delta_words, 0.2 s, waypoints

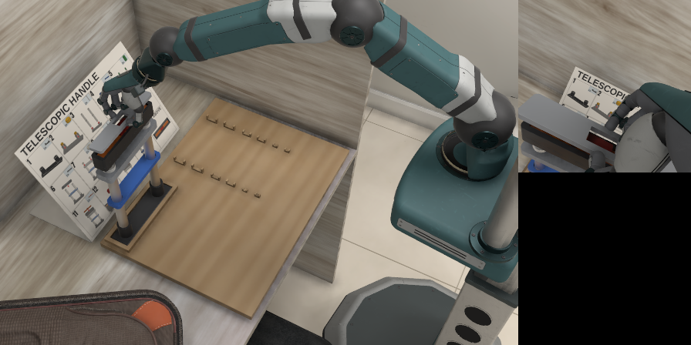R -284 1091 987, -7 96 -28, -84 9 53, 18, tips 17 24 107, 17 68 108, 6 45 63. Base. Camera 1456, 0 79 62, 100 -1 0

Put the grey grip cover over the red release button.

R left 2 down 12 away 2 tipaway 1 tipleft 2 close 15t500504498i501493497m500500500 B499500500
